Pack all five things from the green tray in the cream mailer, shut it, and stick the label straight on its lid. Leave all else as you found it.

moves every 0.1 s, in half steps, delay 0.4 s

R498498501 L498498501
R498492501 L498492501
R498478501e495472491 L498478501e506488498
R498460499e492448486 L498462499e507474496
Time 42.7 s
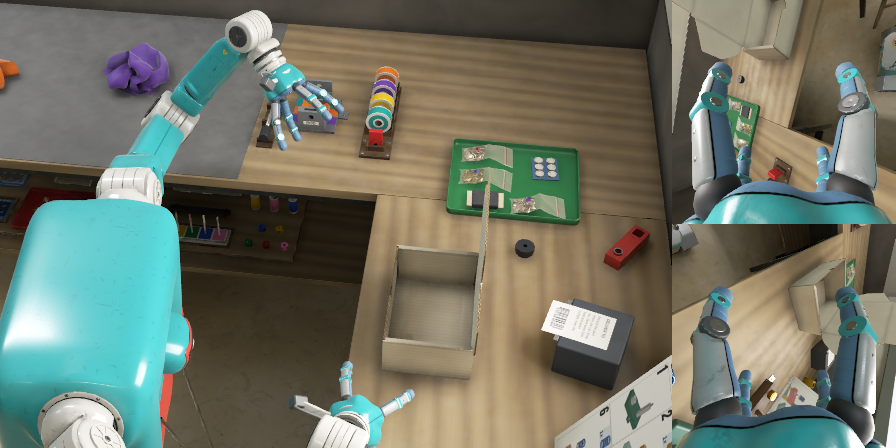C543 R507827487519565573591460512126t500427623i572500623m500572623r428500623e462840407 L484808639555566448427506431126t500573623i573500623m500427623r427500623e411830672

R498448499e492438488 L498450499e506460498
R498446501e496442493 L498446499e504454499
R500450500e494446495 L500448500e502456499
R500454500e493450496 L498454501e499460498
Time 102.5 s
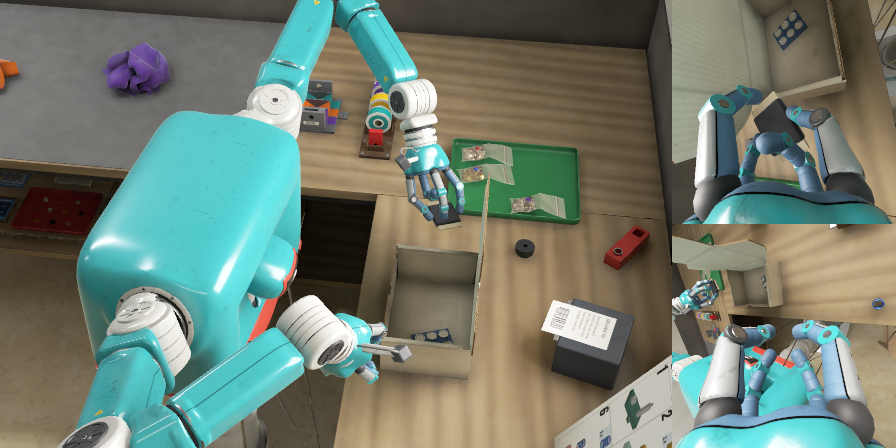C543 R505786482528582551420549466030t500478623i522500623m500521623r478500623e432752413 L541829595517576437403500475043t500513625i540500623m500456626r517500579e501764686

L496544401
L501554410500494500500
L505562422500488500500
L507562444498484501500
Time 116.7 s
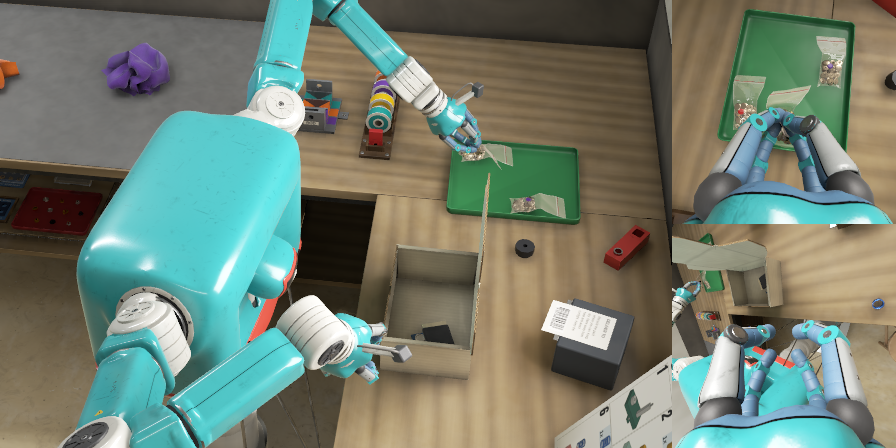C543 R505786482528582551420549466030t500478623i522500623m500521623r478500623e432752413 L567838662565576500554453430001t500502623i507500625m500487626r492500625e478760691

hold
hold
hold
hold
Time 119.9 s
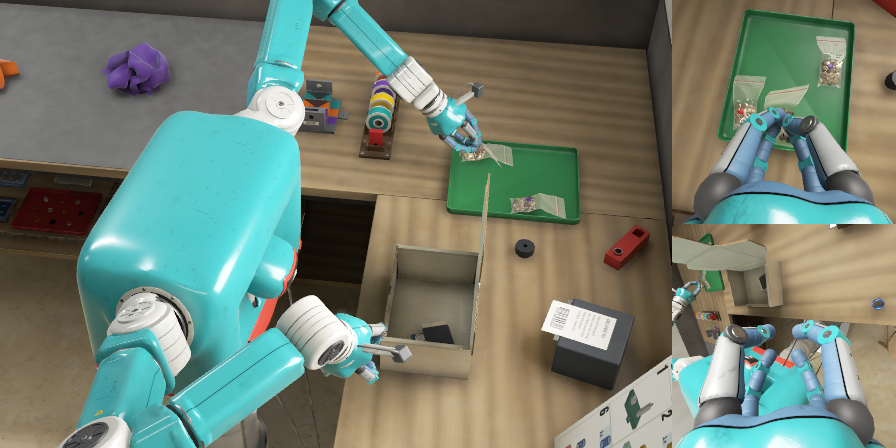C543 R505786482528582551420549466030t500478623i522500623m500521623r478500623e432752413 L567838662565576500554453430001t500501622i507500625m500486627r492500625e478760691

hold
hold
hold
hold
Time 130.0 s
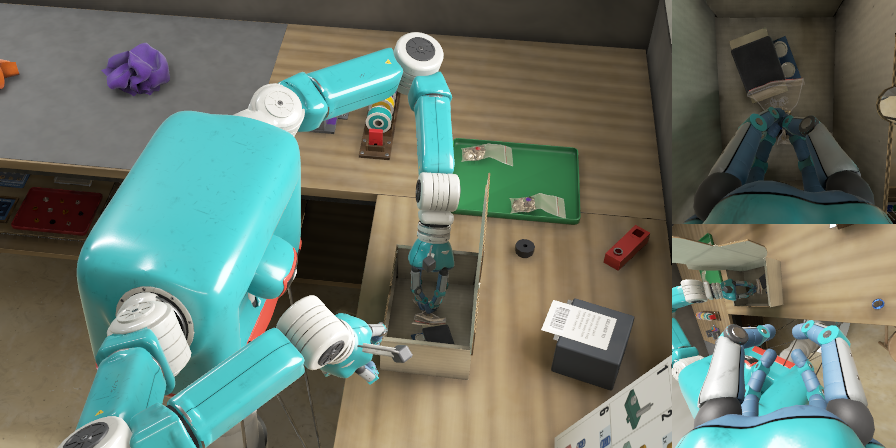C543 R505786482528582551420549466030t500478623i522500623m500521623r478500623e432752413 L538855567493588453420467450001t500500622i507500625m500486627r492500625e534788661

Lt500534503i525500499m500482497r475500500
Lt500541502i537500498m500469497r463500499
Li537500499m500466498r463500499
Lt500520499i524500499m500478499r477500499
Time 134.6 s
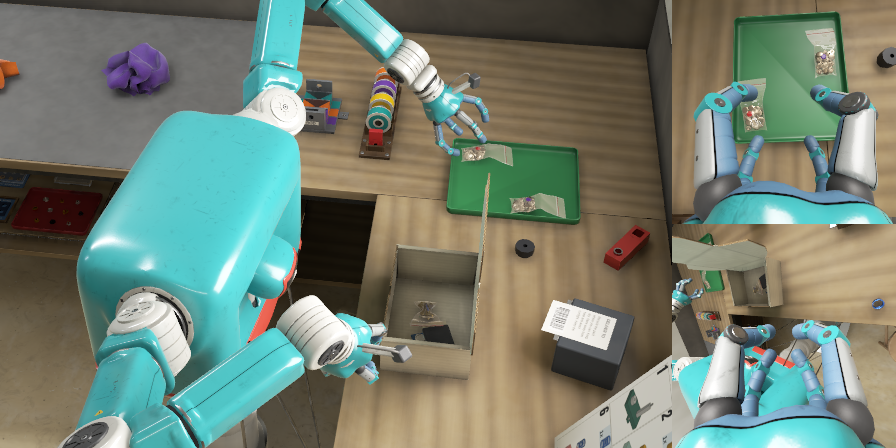C543 R505786482528582551420549466030t500478623i522500623m500521623r478500623e432752413 L567835670565576494546455423077t500545623i545500623m500455623r455500624e475755690

hold
hold
L506514498499496496500
L513534496500494494500
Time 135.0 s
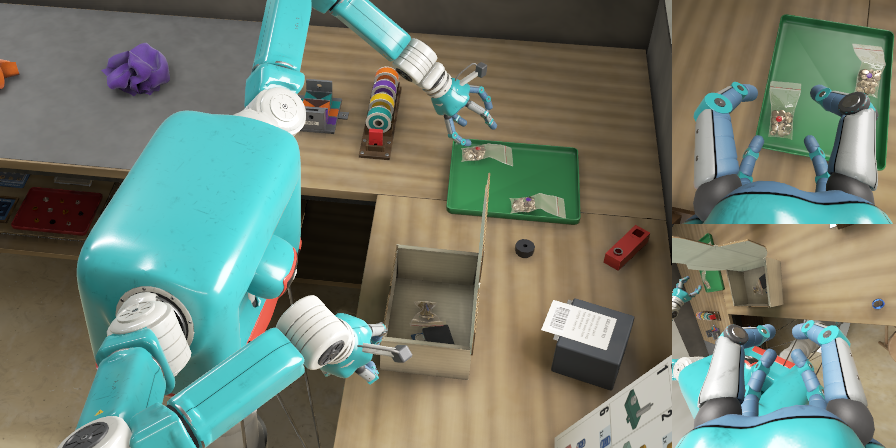C543 R505786482528582551420549466030t500478623i522500623m500521623r478500623e432752413 L571839680565576504557454433077t500545623i545500623m500455623r455500624e478758691

L520550496501496496500
L520552498
L515542500499498498500
L509528502
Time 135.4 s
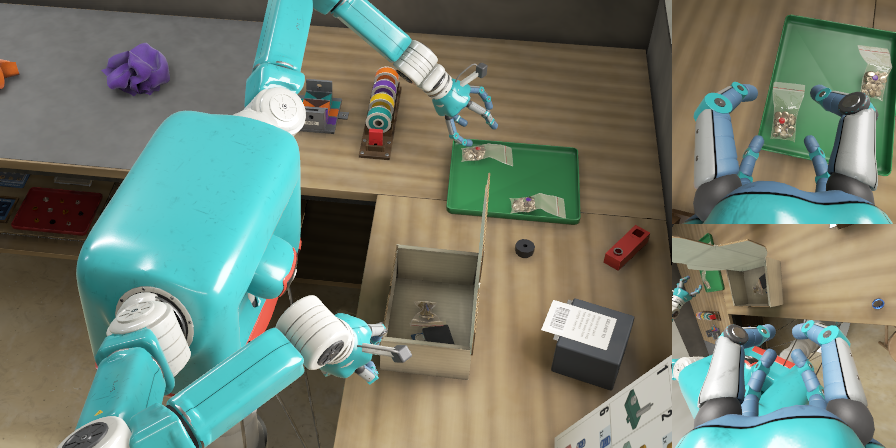C543 R505786482528582551420549466030t500478623i522500623m500521623r478500623e432752413 L572841680567574505558452434077t500545623i545500623m500455623r455500624e481760691

L504512501
hold
hold
hold
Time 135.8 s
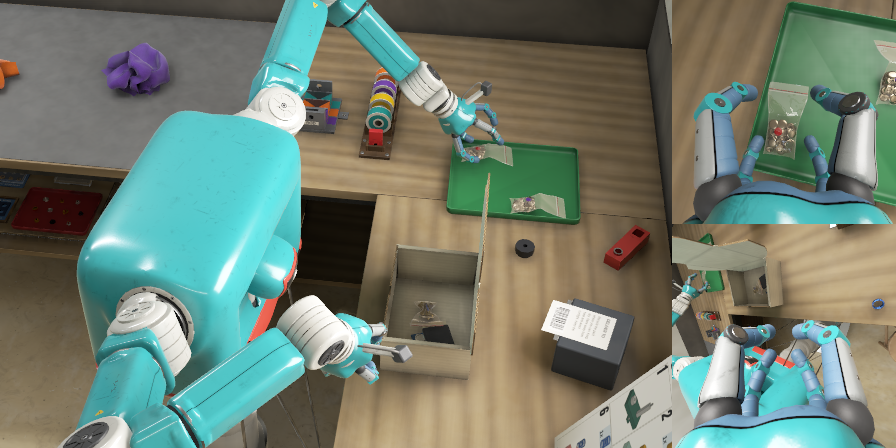C543 R505786482528582551420549466030t500478623i522500623m500521623r478500623e432752413 L576851679568573506558451435077t500545623i545500623m500455623r455500624e488765691

L498498501t500495500i495500500m500505500r505500500
L496500501
L496502501t500495500i495500500m500505500
L496502499t500495500i495500500m500505500r505500500
L496500499t500495500i495500500m500505500r505500500
L496500499t500495500i495500500m500505500r505500500
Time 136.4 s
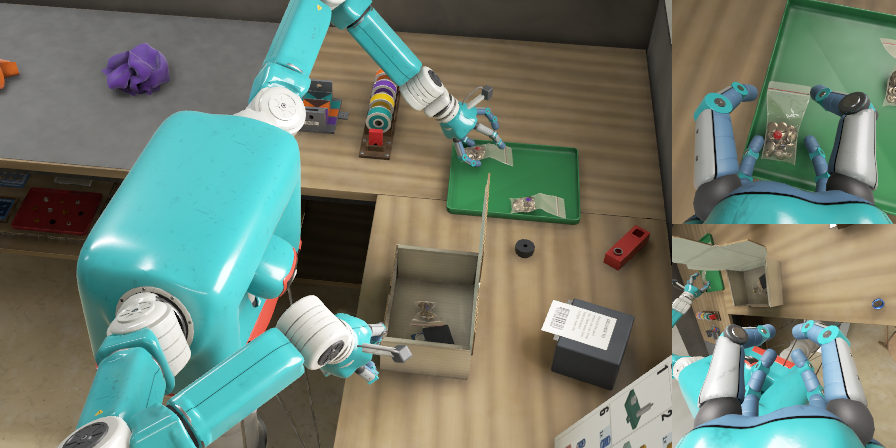C543 R505786482528582551420549466030t500478623i522500623m500521623r478500623e432752413 L577853679568573506558451435074t500543623i543500623m500456623r456500624e489765691

L496500501t500495500i495500500m500505500r506500500
L496500499t500495500i495500500m500505500r506500500
L496500499t500495500i495500500m500505500r506500500
L496500501t500495500i494500500m500505500r506500500
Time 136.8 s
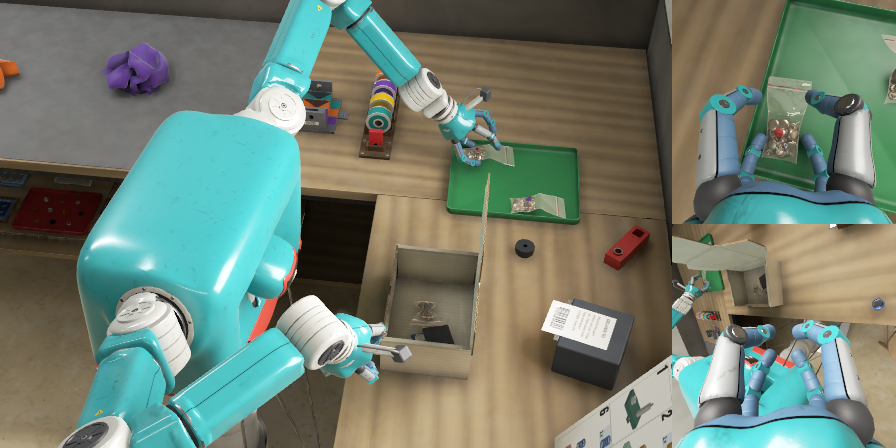C543 R505786482528582551420549466030t500478623i522500623m500521623r478500623e432752413 L576854679568573506558451435062t500537623i538500623m500462623r462500624e489765691

L496500501t500495500i494500500m500505500r506500500
L496500499t500495500i494500500m500506500r506500500
L496500499t500495500i494500500m500506500r506500500
L496502501t500495500i494500500m500506500r507500500
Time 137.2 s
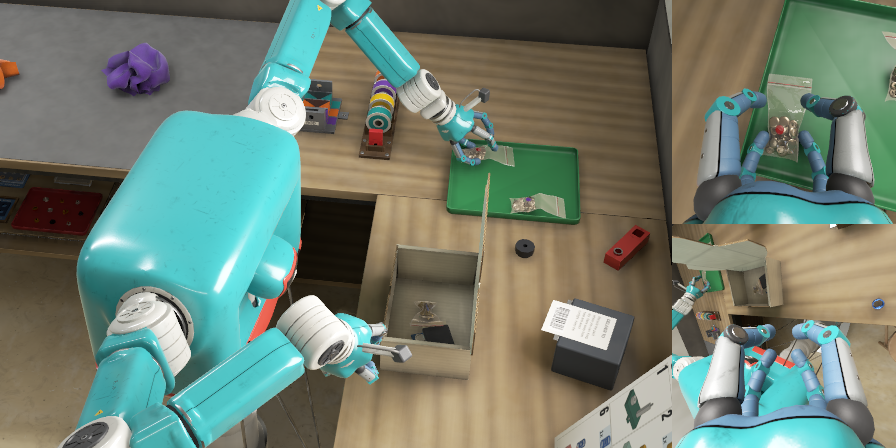C543 R505786482528582551420549466030t500478623i522500623m500521623r478500623e432752413 L575854679568573506558451435051t500531623i532500623m500466623r467500624e489765691

L496502501t500495500i494500500m500506500r507500499
L496502499t500495500i494500500m500506500r507500499
L496500499t500495500i494500500m500507499r507500499
L496500499t500495500i494500500m500507500r506500500
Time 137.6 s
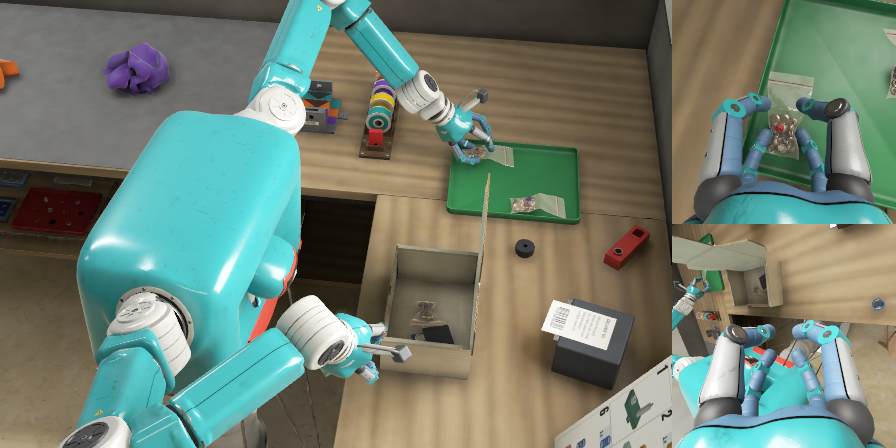C543 R505786482528582551420549466030t500478623i522500623m500521623r478500623e432752413 L574855679568573506558451435040t500525623i526500623m500472624r473500624e489765691

L496500499t500495500i494500500m500507499r506500500
L496500499t500495500i494500500m500507500r506500500
L496502501t500495500i494500499m500507499r507500499
L496502501t500495500i494500499m500507499r507500499
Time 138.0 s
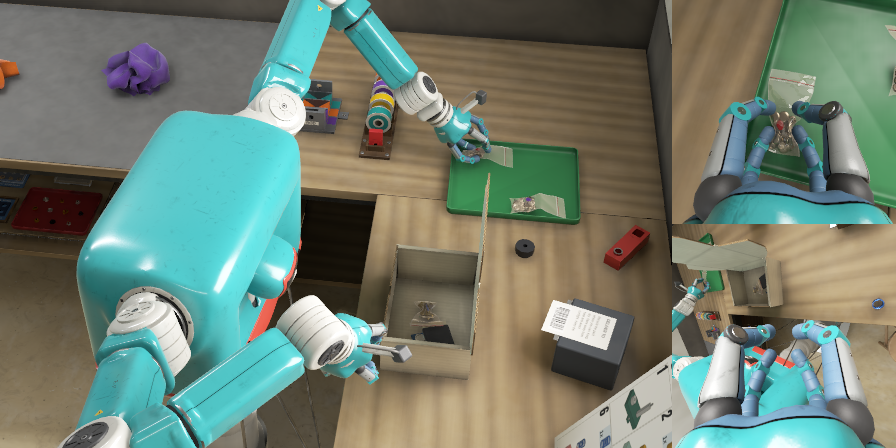C543 R505786482528582551420549466030t500478623i522500623m500521623r478500623e432752413 L574856679568573506558451435029t500519623i520500624m500477624r479500624e489765691

L496500499t500495500i494500500m500508499r508500499
L496500499t500495500i495500500m500507499r507500499
Lt500494500i494500500m500508499r508500499
L498496501t500494499i493500499m500508498r508500498e493502504
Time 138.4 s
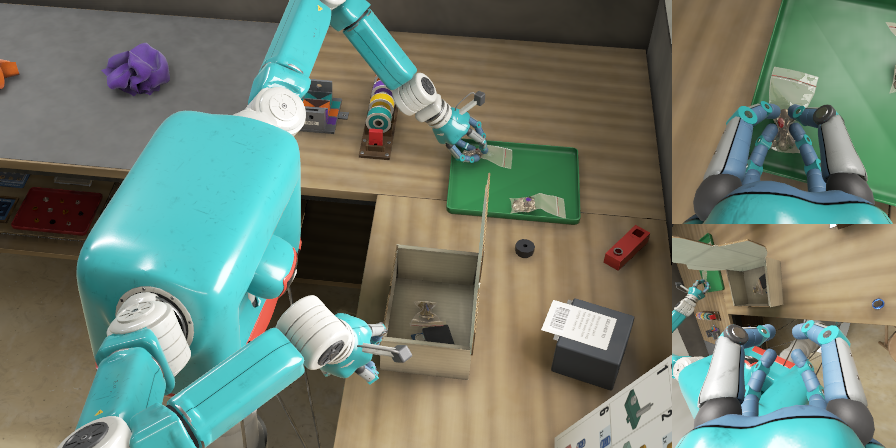C543 R505786482528582551420549466030t500478623i522500623m500521623r478500623e432752413 L573856679568573506558451435018t500514623i513500623m500482624r484500624e489765691

L496478499t500494499i493500499m500509498r509500498e477502507
L496454499t500493499i492500501m500507498r506500498
L492430500i491500500m500504498r505500498
L487420499t500493499
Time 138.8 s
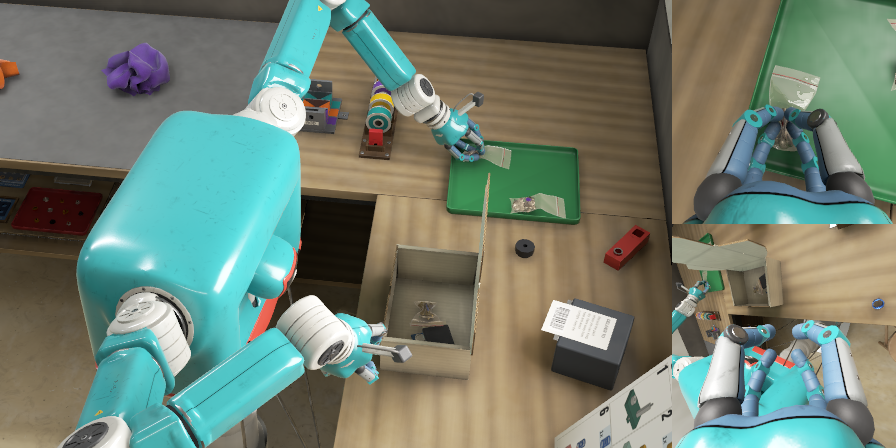C543 R505786482528582551420549466030t500478623i522500623m500521623r478500623e432752413 L572857679568573506558451435009t500509624i509500624m500486625r488500625e488765691

L489430497t500494497i490500496m500510496r511500495
L491452498t500490494i482500491m500517492r518500491
L496476499t500485490i475500486m500523487r524500486
Li474500486m500523487r524500486
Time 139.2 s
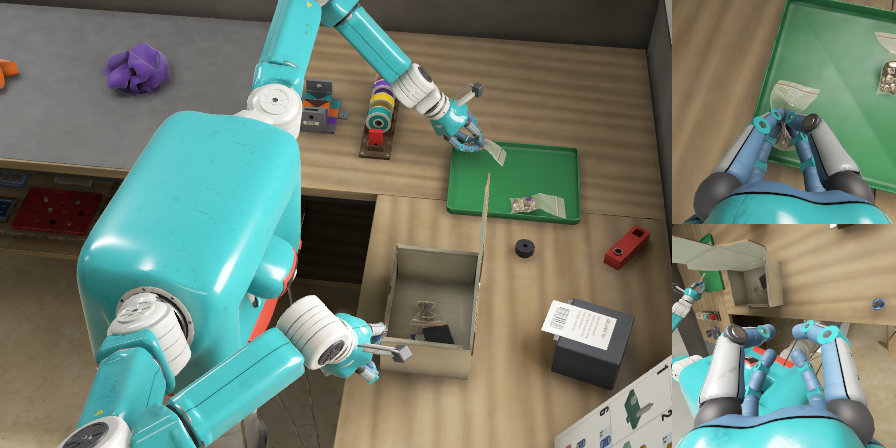C543 R505786482528582551420549466030t500478623i522500623m500521623r478500623e432752414 L571846679568573506558451435005t500505625i506500627m500487625r488500626e478763692

L500496500r524500486
hold
hold
hold
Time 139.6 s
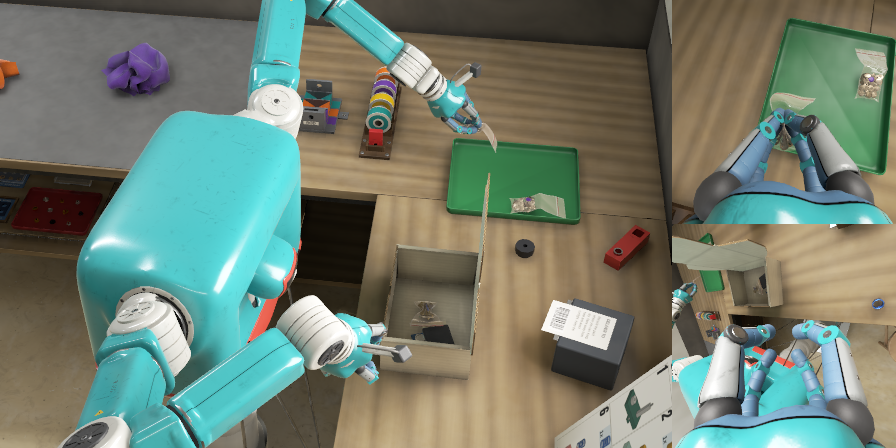C543 R505786482528582551420549466030t500478623i522500623m500521623r478500623e432752414 L569838679568573506558452435003t500505625i505500627m500489625r489500625e473761692

hold
hold
hold
hold
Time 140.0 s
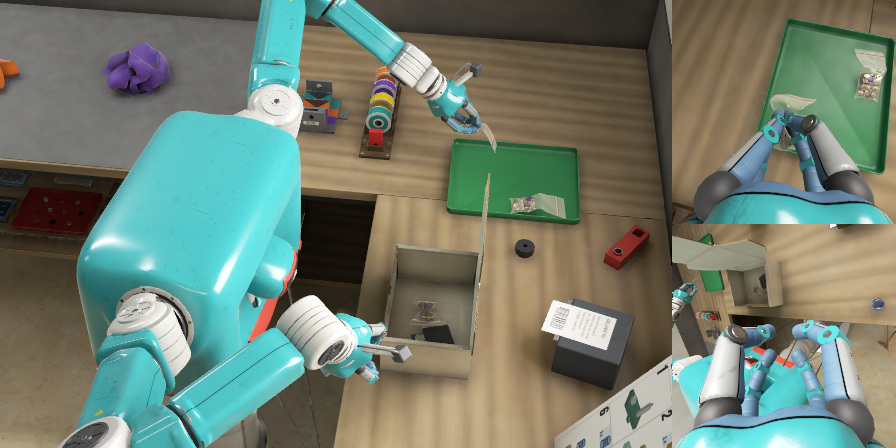C543 R505786482528582551420549466030t500478623i522500623m500521623r478500623e432752414 L569838679568573506558451435002t500505625i505500627m500489625r489500626e473761692

hold
hold
hold
hold
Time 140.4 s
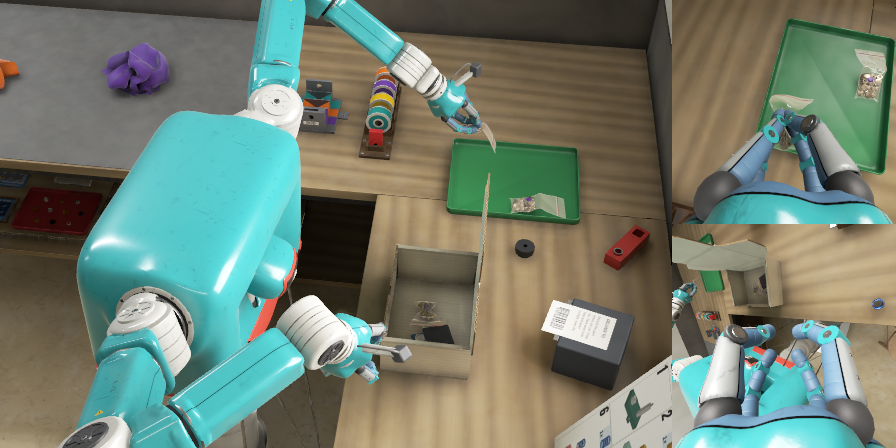C543 R505786482528582551420549466030t500478623i522500623m500521623r478500623e432752413 L569838679568573506558451435002t500505625i505500627m500490624r488500626e473761692

hold
L495480489502510501500
L487464477503520503500
L478456460503528503500
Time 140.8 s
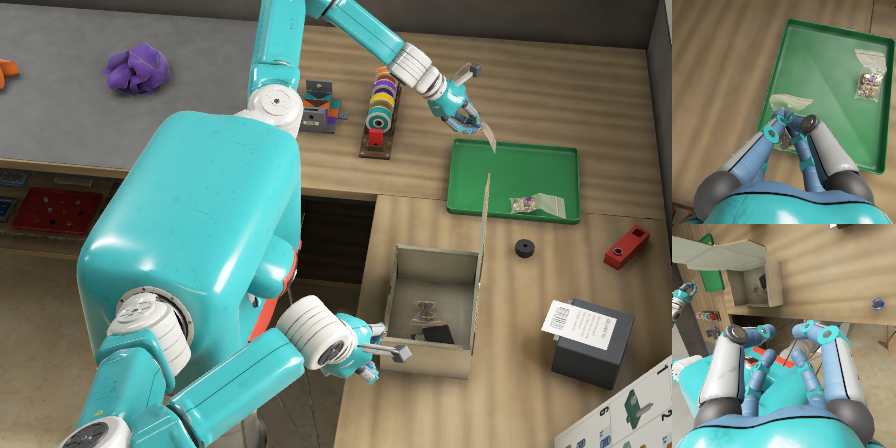C543 R505786482528582551420549466030t500478623i522500623m500521623r478500623e432752413 L569838679568573506558451435001t500505625i505500627m500490624r488500626e473761692

L472456448503534503500e467486495
L470458440504536505500e470492496
L471460436504538505500
L472464433506538505500
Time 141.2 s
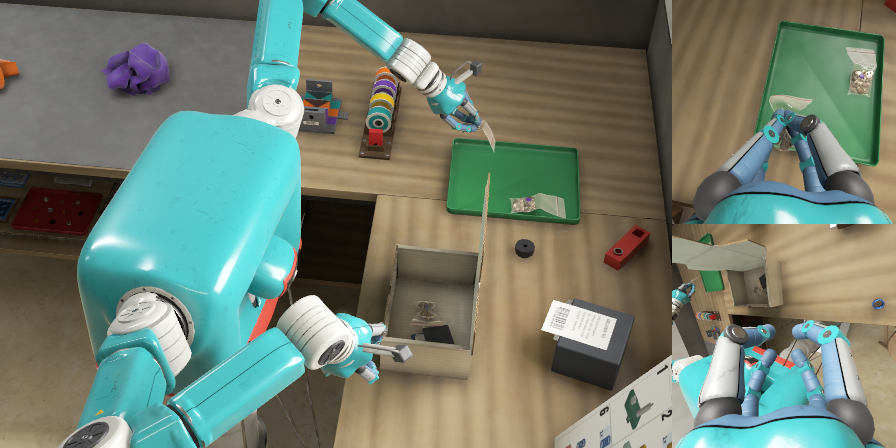C543 R505786482528582551420549466030t500478623i522500623m500521623r478500623e432752414 L568834676567574502554453430001t500505625i505500627m500490624r488500626e471760692

L472468431506538505500
L471470429504538505500
L473472427504536505500
L474474424506536505500
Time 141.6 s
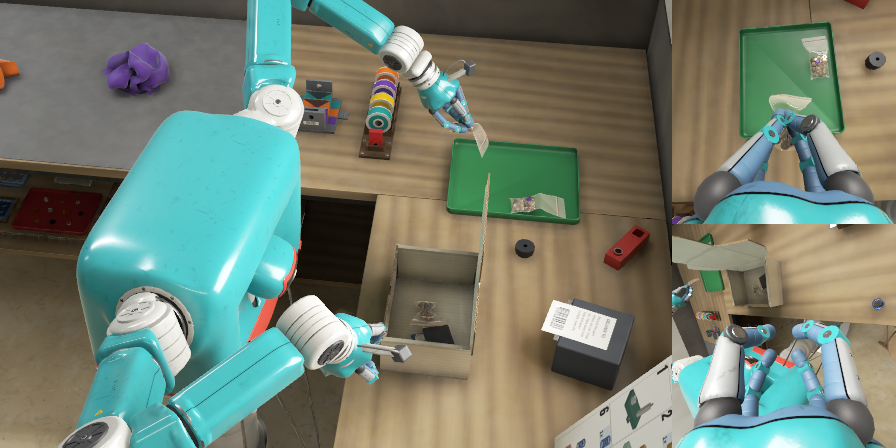C543 R505786482528582551420549466030t500478623i522500623m500521623r478500623e432752413 L561825662563576486533457416001t500505624i505500627m500490624r488500626e464757691

L473476422506538505500e518512505
L475478422504538505500
L476482417504536505500
L478486415504536505500
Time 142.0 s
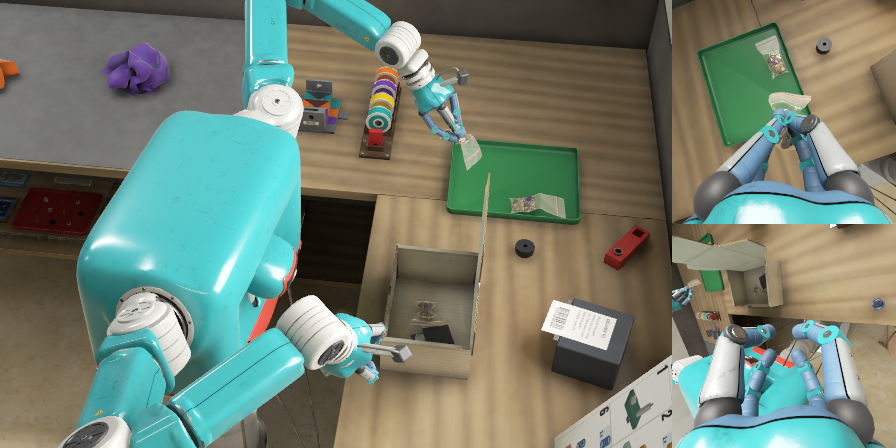C543 R505786482528582551420549466030t500478623i522500623m500521623r478500623e432752413 L555819646554579473510461408001t500505624i505500627m500490624r488500626e464757691

L478488410504538505500
L480492408506536505500
L481498404506536505500
L484506401504536505500
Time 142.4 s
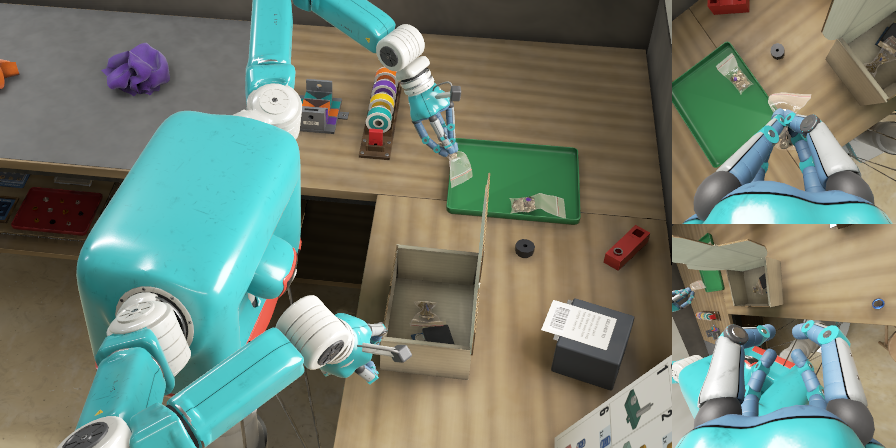C543 R505786482528582551420549466030t500478623i522500623m500521623r478500623e432752414 L550815628542582462486465407000t500504624i505500627m500492623r488500626e472759692

L485514398504536505500i475500486
L488522399505534503500
L490532401505534503500e616518442
L493546404504532505500e612522432
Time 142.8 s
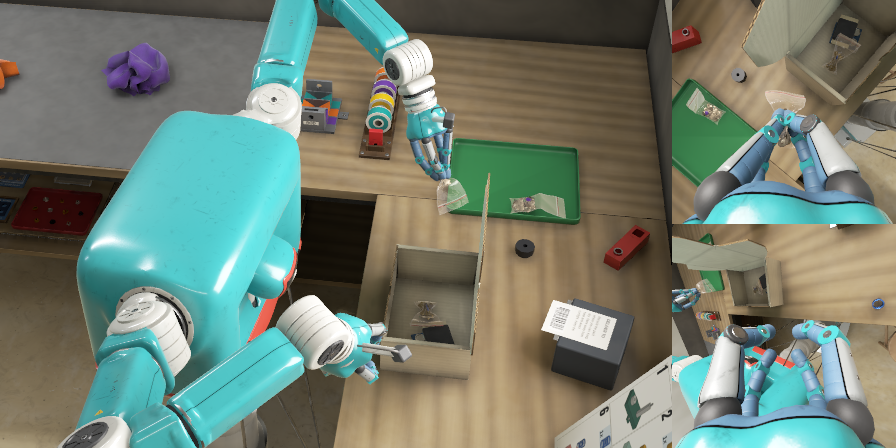C543 R505786482528582551420549466030t500478623i522500623m500521623r478500623e432752413 L545815608528585456462468413000t500504624i505500627m500492623r487500626e491761689

L497558411504528505500e602530427
L499572423503526503500
L500580434503524503500
L502582448502520501500
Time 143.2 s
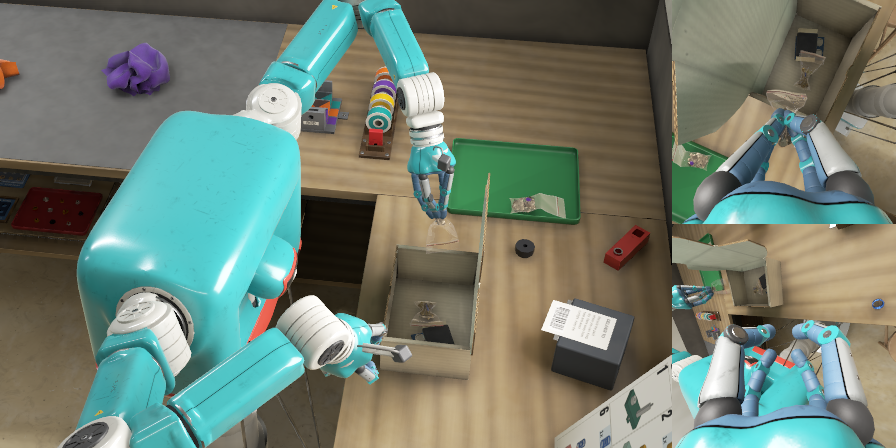C543 R505786482528582551420549466030t500478623i522500623m500521623r478500623e432752413 L542821586513588454442469425000t500504624i505500627m500492623r488500626e516765677

L502580464502516501500
L500564479501510502500
L499550488501508502500
L500536492
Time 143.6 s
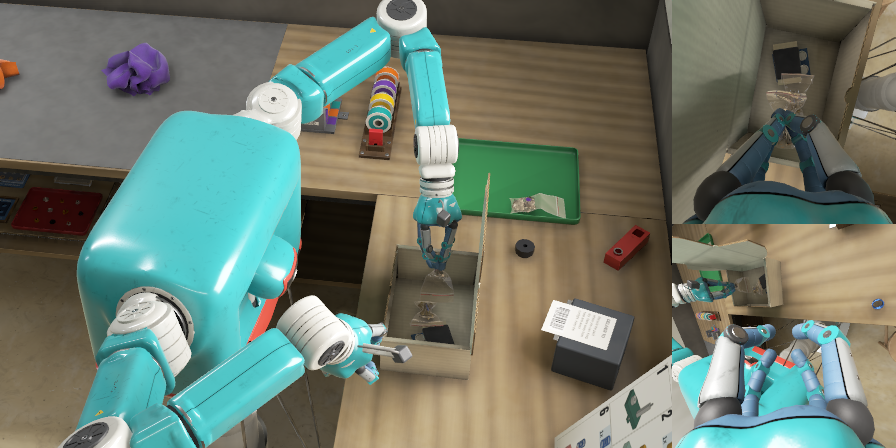C543 R505786482528582551420549466030t500478623i522500623m500521623r478500623e432752413 L542838570502589455430469436000t500504624i505500627m500492623r488500626e532775663

L498528494500504500500
L499514498e504502493
L498504501e502498493
hold
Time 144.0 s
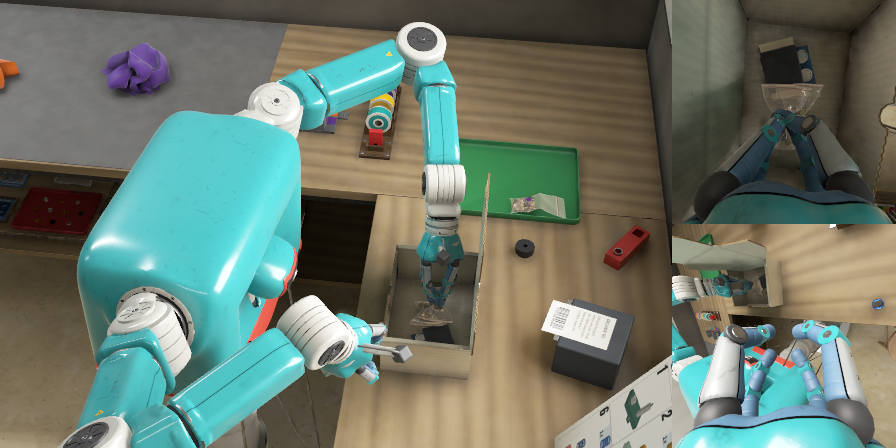C543 R505786482528582551420549466030t500478623i522500623m500521623r478500623e432752413 L543851565497590456425469441000t500504624i505500627m500493623r487500626e536783657

hold
hold
hold
hold
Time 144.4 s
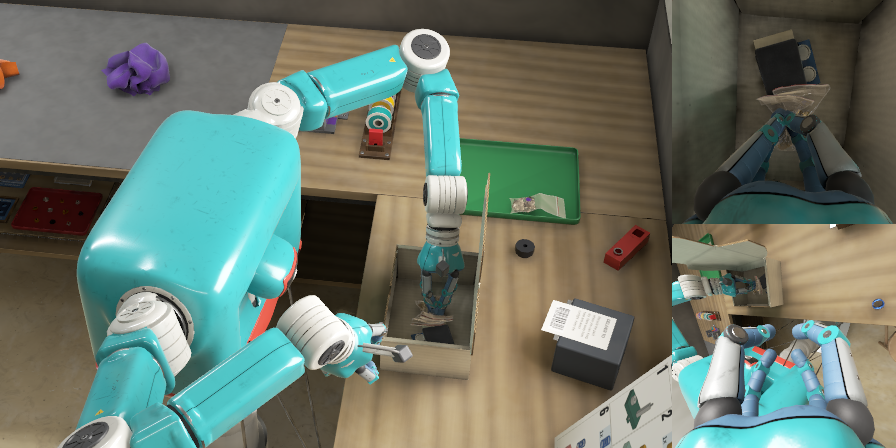C543 R505786482528582551420549466030t500478623i522500623m500521623r478500623e432751413 L543854565497590456425469442000t500504624i505500627m500493623r487500626e537784657

hold
hold
hold
hold
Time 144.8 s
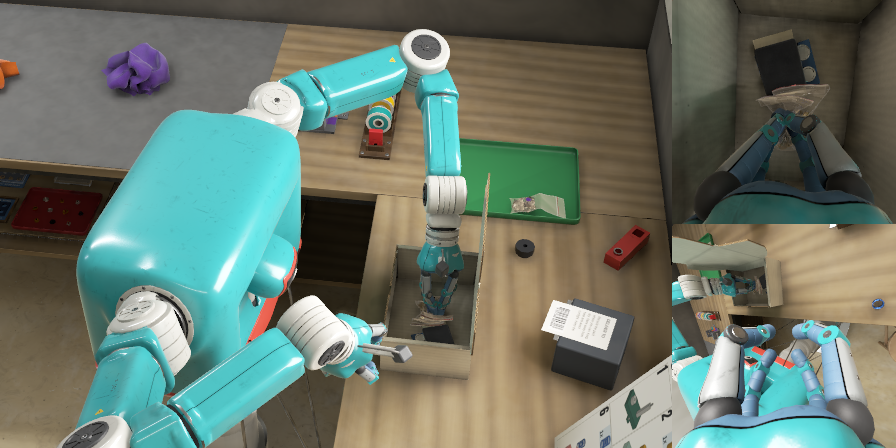C543 R505786482528582551420549466030t500478623i522500623m500521623r478500623e432751413 L543854565497590456425469442000t500504624i505500627m500493623r487500626e537784657

hold
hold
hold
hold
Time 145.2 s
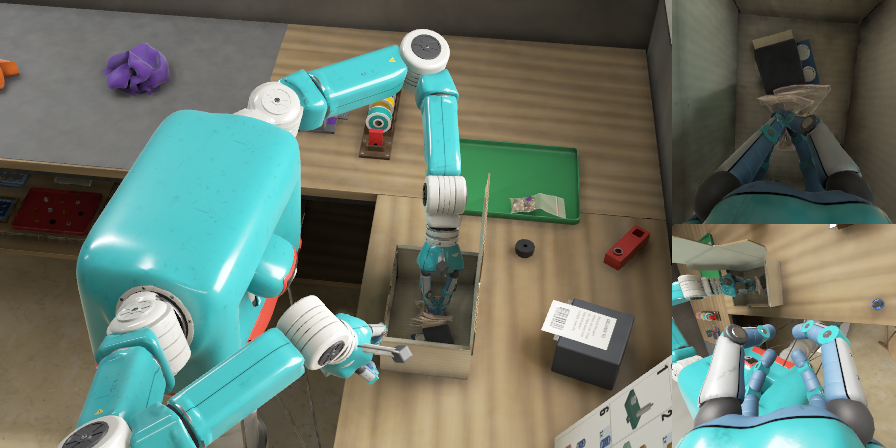C543 R505786482528582551420549466030t500478623i522500623m500521623r478500623e432751413 L543854565497590456425469442000t500504624i505500627m500493623r487500627e537784657

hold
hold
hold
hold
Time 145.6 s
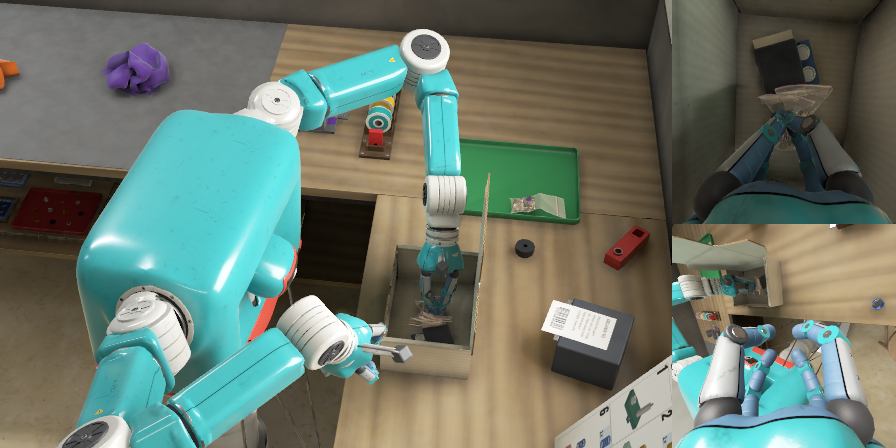C543 R505786482528582551420549466030t500478623i522500623m500521623r478500623e431751413 L543854565497590456425469442000t500504624i505500627m500493623r487500627e537784657

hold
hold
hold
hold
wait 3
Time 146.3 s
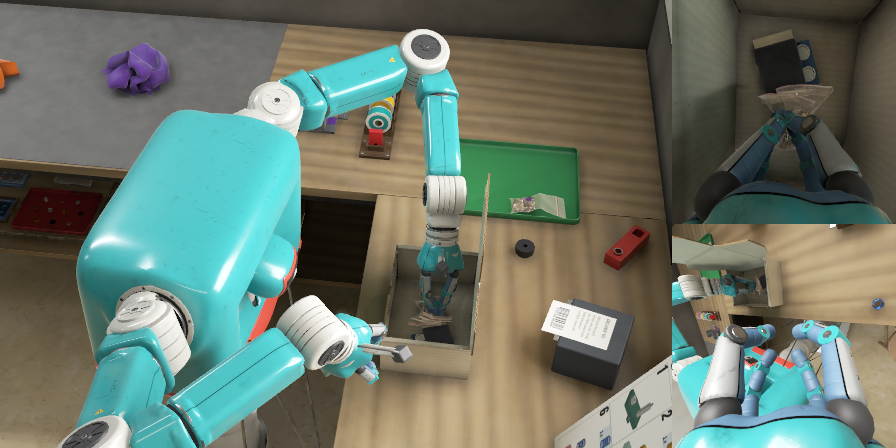C543 R505786482528582551420549466030t500478623i522500623m500521623r478500623e431751413 L543854565497590456425469442000t500504624i505500627m500493623r487500627e537784657

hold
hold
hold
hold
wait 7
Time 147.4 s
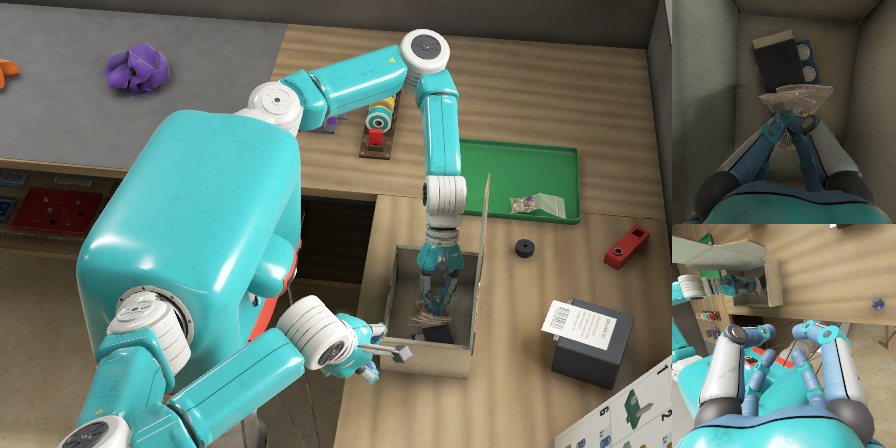C543 R505786482528582551420549466030t500478623i522500623m500521623r478500623e432751413 L543854565497590456425469442000t500504624i505500627m500493623r487500627e537784657

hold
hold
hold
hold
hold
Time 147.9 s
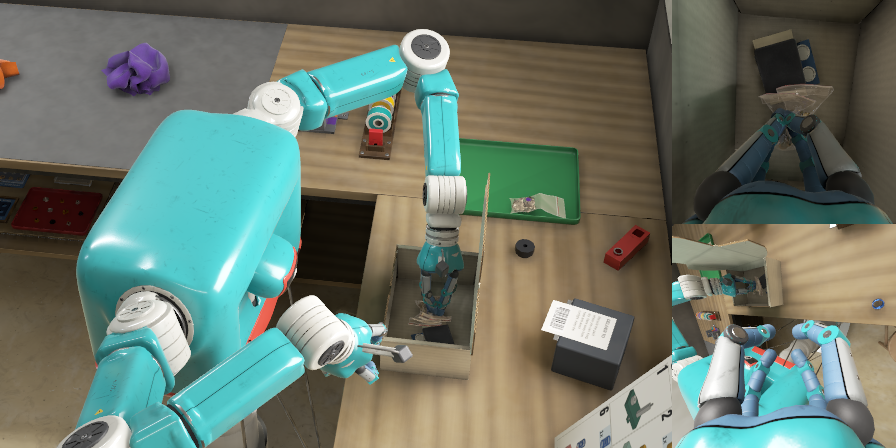C543 R505786482528582551420549466030t500478623i522500623m500521623r478500623e432751413 L543854565497590456425469442000t500504624i505500627m500493623r487500627e537784657

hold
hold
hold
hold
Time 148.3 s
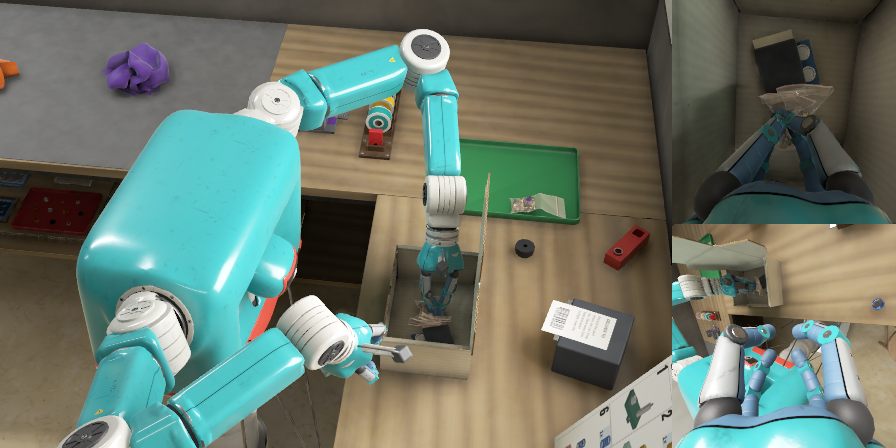C543 R505786482528582551420549466030t500478623i522500623m500521623r478500623e431751413 L543854565497590456425469442000t500504624i505500627m500493623r487500627e537784657

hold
Lr527500484
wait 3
Lt500488492i477500487m500516490r525500485
L499496498t500505499i495500497m500499498r507500494
Lt500529502i521500500m500472502r480500498
Lt500543500i543500496m500459500r465500496
Li546500494m500457498r462500496
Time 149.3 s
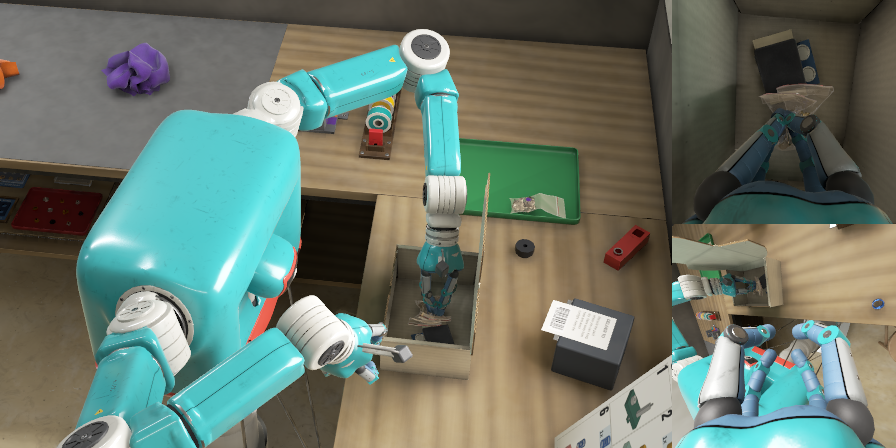C543 R505786482528582551420549466030t500478623i522500623m500521623r478500623e432751413 L543854565497590456425469442000t500504624i505500627m500493623r487500627e537784657

Lt500524497i534500495m500473498r467500496
Li516500497m500488499r476500496
Lt500504499m500497500r482500496
hold
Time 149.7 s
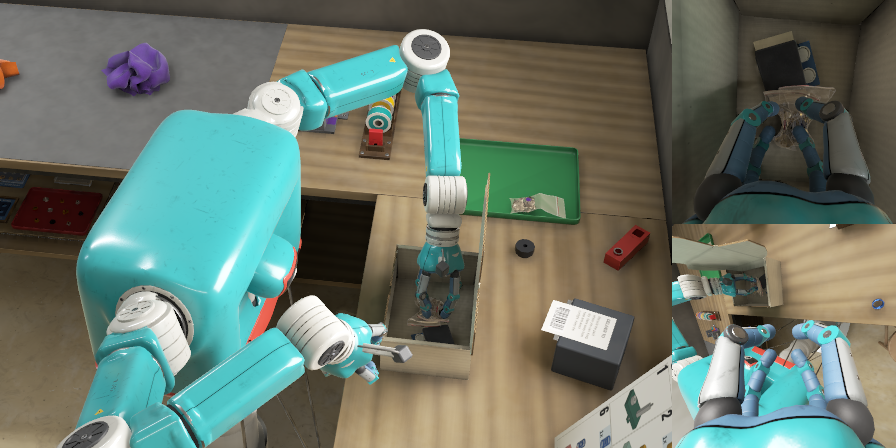C543 R505786482528582551420549466030t500478623i522500623m500521623r478500623e432751413 L543854564497590456425469442065t500540625i534500626m500462625r464500624e537784656

L498498499r493500499
Lr497500500
L499496496r500500501
L499496496r503500502
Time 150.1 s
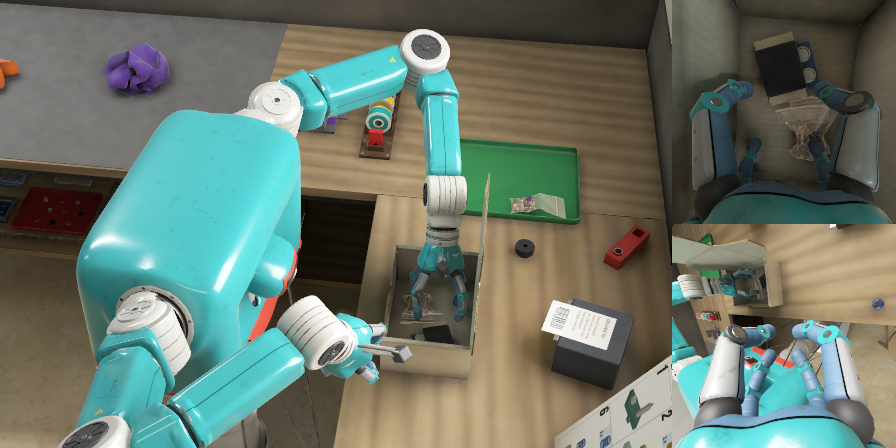C543 R505786482528582551420549466030t500478623i522500623m500521623r478500623e432751413 L543854564497590456425469442087t500550623i549500623m500450623r442500620e537784656

L499496496r505500502
L498488499r507500503
L491464505499498498500r507500502
L484438517498498499500r507500502
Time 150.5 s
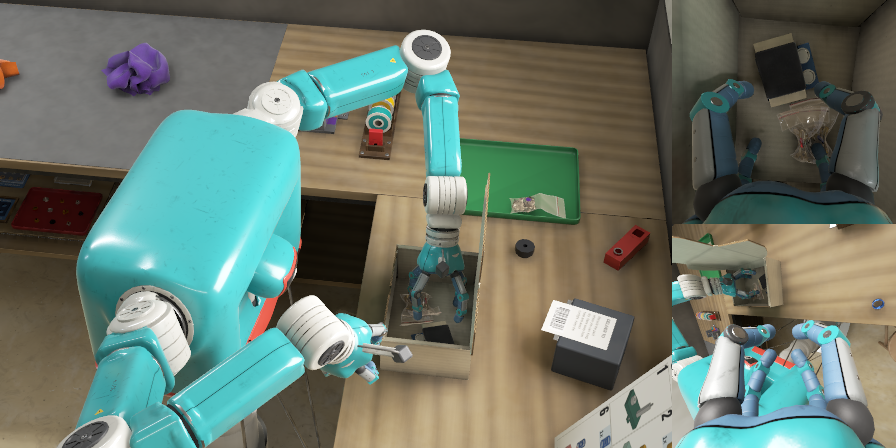C543 R505786482528582551420549466030t500478623i522500623m500521623r478500623e432751413 L543854564496590456425469442087t500550623i550500623m500450623r441500620e537784656

L471420537495494497500
L465418558495490497500r503500500
L472424575493486498500
L488436587491484498500
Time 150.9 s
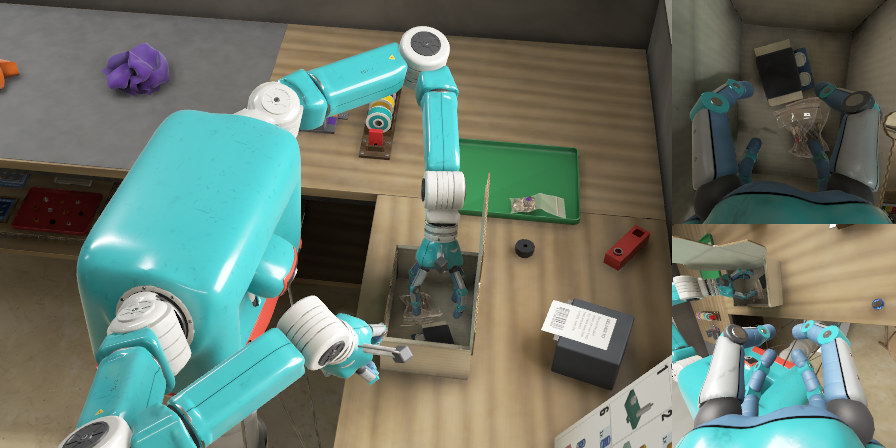C543 R505786482528582551420549466030t500478623i522500623m500521623r478500623e432751413 L541847565497589455425469442087t500550623i550500623m500450623r447500623e536780658

L507452598491480496500
L525466601491476496500
L543478600489474497500
L555488597488472495500
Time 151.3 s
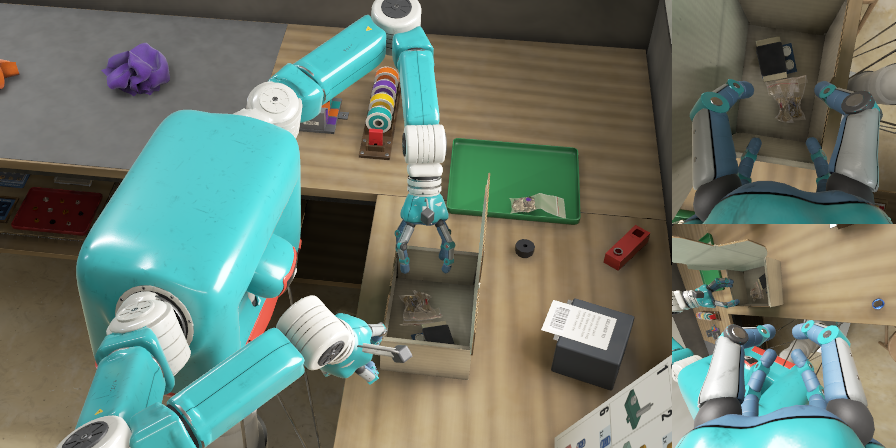C543 R505786482528582551420549466030t500478623i522500623m500521623r478500623e432751413 L536833578503588452429468437087t500550623i550500623m500450623r450500623e525772671

L564496592488468495500
L571502586488466495500
L575506580490464495500
L576510576490464495500
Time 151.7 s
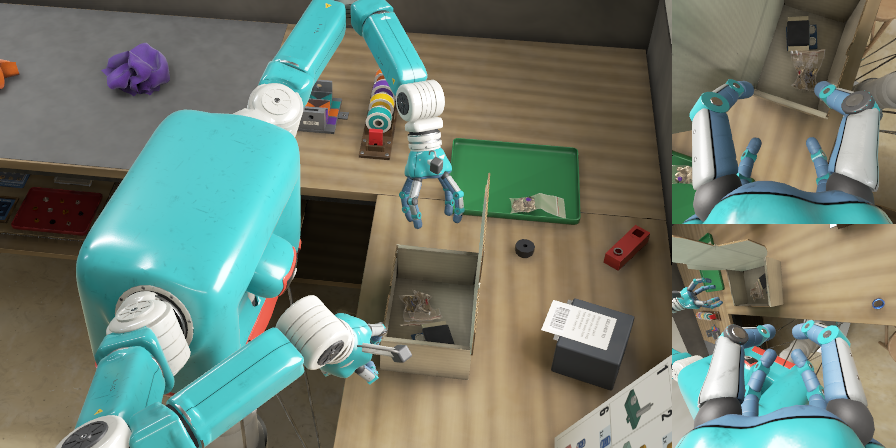C543 R505786482528582551420549466030t500478623i522500623m500521623r478500623e432751413 L545826601516582446442463427087t500550623i550500623m500450623r451500623e497763688

L577512572488464495500
L580516569488464495500
L581520564490464495500
L584522561490464495500
